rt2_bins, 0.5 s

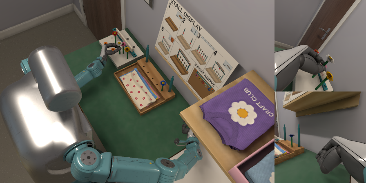R 610 -190 77, 8 74 -67, 90 24 37, 0, tips 21 44 80, 18 47 124, 6 44 75. L 540 389 137, 98 -9 -19, -9 -100 0, 4, tips 16 -37 125, 22 -55 126, 4 -56 125. Base. Camera 64 -550 1399, 28 42 -86, 85 -53 2

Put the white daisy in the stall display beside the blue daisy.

0 128 128 128 128 128 128 255 128 128 128 128 128 128 128 128 128 140 58 129 129 128 93 255 128 128 128 128 128 128 128 128 128 128 128 128
